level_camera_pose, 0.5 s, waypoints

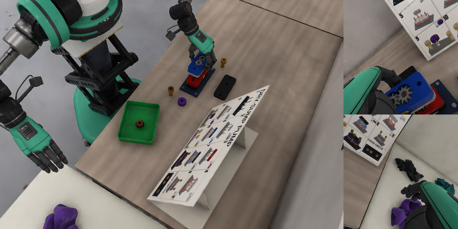R -345 790 351, 0 100 0, 74 0 -67, 96, tips 15 -12 123, 21 106 124, 4 106 125, -13 107 122, -28 104 102. L 121 888 772, 1 100 -1, -86 1 52, 48, tips 14 -16 124, 23 -79 125, 6 -79 125, -10 -43 56, -22 -42 51. Base. Camera 997, 1 86 51, 100 -1 0
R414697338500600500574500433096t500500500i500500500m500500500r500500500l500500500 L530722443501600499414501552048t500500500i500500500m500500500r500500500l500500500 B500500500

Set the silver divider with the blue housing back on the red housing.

L530725443501600499414501552033t502468491i499517497m500515496r500501501l501501501
